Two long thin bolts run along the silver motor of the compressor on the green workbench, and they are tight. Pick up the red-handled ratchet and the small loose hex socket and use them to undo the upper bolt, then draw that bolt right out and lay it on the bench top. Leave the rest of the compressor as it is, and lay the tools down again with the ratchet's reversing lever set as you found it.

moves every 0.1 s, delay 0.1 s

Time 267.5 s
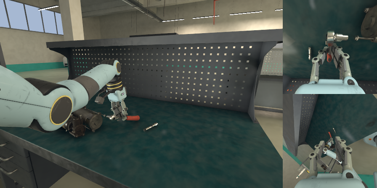C516 R576458360477586546519550416034e570444265 L479571399516598511420506560009e452526316 E526516

hold
L500499500501500499500
L502501500506499496500
L505504499511499492500
L506510498514499492500
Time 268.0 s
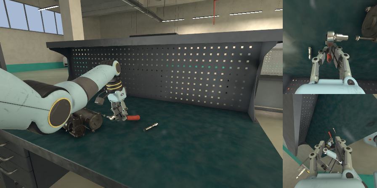C516 R576458360477586546519550416034e570444265 L480572399519597517420506559009e449532312 E526516

L505514498515499493500
L504515498513499495500
L503513498510500497500
L502509499
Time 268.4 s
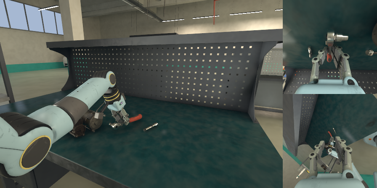C516 R576458360477586546519550416034e570444265 L482577399527589536419501559009e444544303 E526516

L501506499
L500503500
hold
hold
